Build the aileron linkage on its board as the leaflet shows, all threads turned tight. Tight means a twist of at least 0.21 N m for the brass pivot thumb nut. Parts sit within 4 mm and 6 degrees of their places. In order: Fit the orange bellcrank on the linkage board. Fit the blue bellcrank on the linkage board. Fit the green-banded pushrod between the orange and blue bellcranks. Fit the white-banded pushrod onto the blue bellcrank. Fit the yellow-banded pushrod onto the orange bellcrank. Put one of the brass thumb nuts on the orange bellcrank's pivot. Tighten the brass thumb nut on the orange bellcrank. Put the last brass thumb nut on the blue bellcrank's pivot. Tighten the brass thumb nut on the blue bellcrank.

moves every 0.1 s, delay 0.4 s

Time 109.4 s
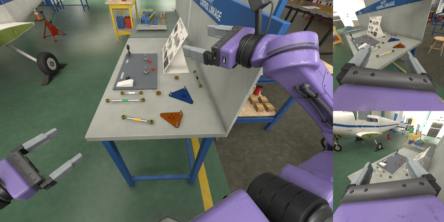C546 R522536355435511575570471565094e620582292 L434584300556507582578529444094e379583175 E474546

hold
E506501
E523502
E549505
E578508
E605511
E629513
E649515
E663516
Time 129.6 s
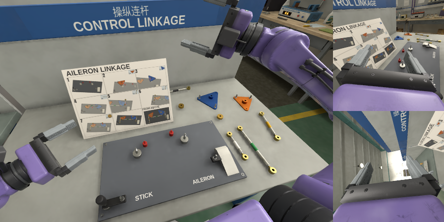C545 R514521353411480541472595486094e623573286 L441584307565507576571529436094e374583188 E480546

R572542599420504590500e491479509
R579565591426512592500e491482509
R583583575434521591500e490481509
R583596555441530589500e490481508
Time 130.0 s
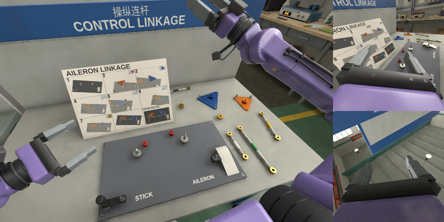C545 R526515380435460565435485426094e620567291 L441584307565507576571529436094e374583188 E480546

R580602532449539584500e490481507
R573601510456546578500e489482507
R563595491462551570500e489482506
R553585476468553561500e490484505
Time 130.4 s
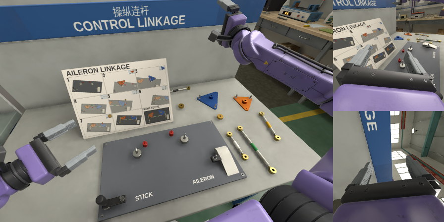C545 R552537411481490598505401490094e617561294 L441584307565507576571529436094e374583188 E480546

R542572466472553552500e490484505
R532560460476551543500e491486504
R523547459480548535500e492487503
R515536462483542527500e493490503
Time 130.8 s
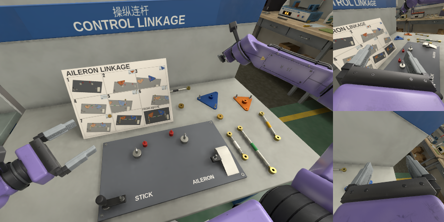C545 R577571415519544588585448508094e614555296 L441584307565507576571529436094e374583188 E480546

R510525468486535520500e494491502
R505517475489526514500e495493502
R503511482493518509500e496495502
R501505490496510504500
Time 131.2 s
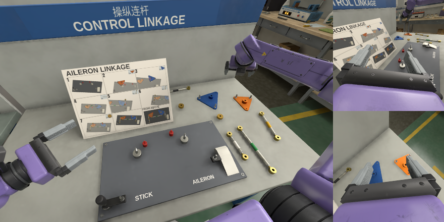C545 R588592402531578555591492460094e611550297 L441584307565507576571529436094e374583188 E480546

hold
hold
hold
R507508502500504500460 L490504502496499502500
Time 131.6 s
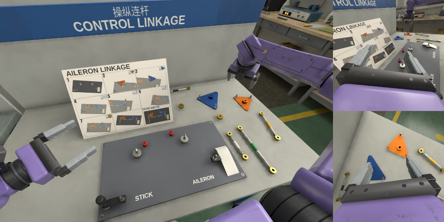C545 R590598393530589535576500435094e610548298 L441584307565507576571529436094e374583188 E480546

R515518503500509500460 L479508505491497503500
R524529505500516500460 L466513508485495505500
R529536506500520500485 L458516509481494507500
R531540506500522500500 L453518508479493508500
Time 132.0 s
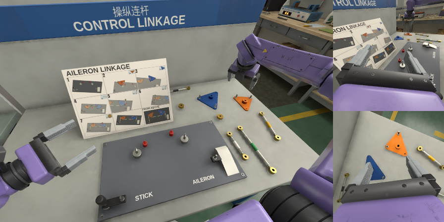C545 R590598393531589534574500433094e609548298 L441584307565507576571529436094e374583188 E480546

R531540505500522500500 L450518506479492508500
R527534505500519500500 L449517502479492508500
R521526504501515500500 L448515500479492508500
R512515502 L448514497479493508500
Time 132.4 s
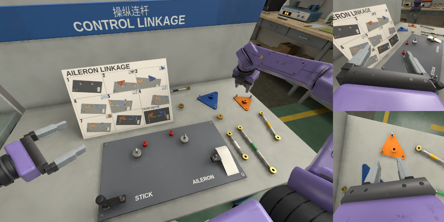C545 R598608395536589527560500420046e608550301 L430589309560525576573522435094e374582187 E480546

L447513495478493508500
R502502500500501500500 L447512491478493508500
L447510489479493509500
R500500500 L447508487479493509500
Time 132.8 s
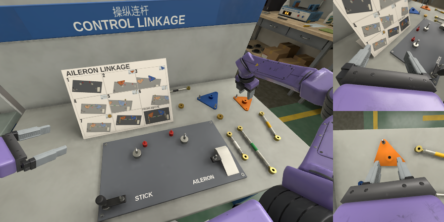C545 R607620396541589519541500409046e605554306 L412595310550549572577513438094e373580188 E480546

L450506487480493508500
L461504489484495506500
L475503492490497504500
L486502495494498503500
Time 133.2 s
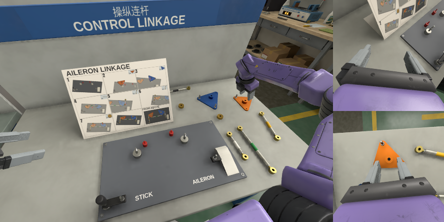C545 R608621396542589518539500408046e605554307 L393599307538570560581505442094e372577191 E480546

L491502497495499502500
L491501497496499502500e500495504
L492501497497499501500e500496503
L494500498498499501500e501498501
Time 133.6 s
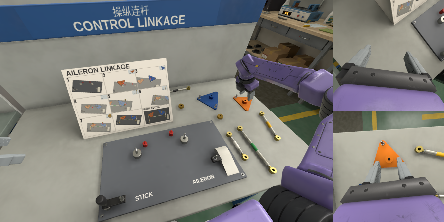C545 R608621396542589518539500408046e605554307 L381600303530582549584501446094e371574195 E480546

Le501499501
Le501499501
Le501499500
Le501499500
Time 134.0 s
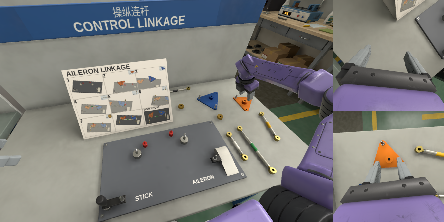C545 R608621396542589518539500408046e605555307 L378601302528584546585500448094e371573196 E480546

Le501499500
hold
hold
hold
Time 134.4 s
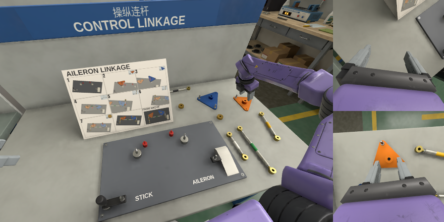C545 R608621396542589518539500408046e605554307 L377601302528585545585500448094e371572196 E480546

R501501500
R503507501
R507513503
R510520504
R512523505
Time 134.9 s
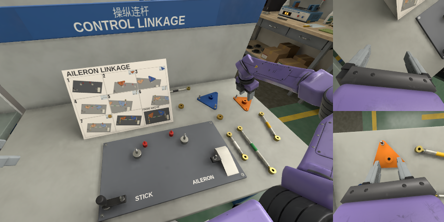C545 R608621396542589518539500408046e605554307 L377601302528585545585500448094e371572196 E480546

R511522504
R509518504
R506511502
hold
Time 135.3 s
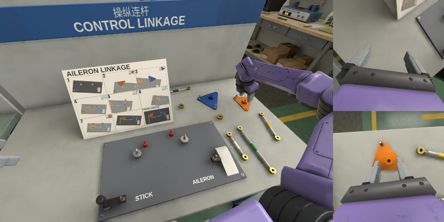C545 R610625397542589518539500408046e604556308 L377601302528585545585500448094e371572196 E480546

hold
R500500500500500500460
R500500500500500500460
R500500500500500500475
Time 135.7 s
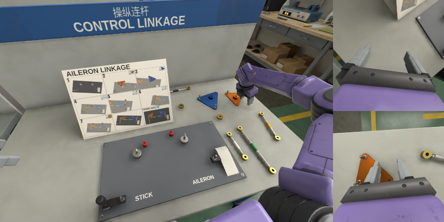C545 R613632398542589518539500408046e604559309 L377601302528585545585500448094e371572196 E480546

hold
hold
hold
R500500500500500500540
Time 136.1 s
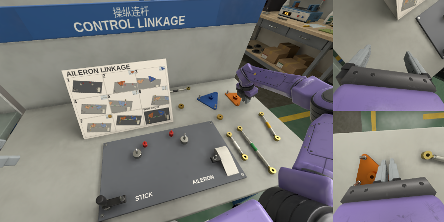C545 R614632399542589518539500408002e604559309 L377601302528585545585500448094e371572196 E480546

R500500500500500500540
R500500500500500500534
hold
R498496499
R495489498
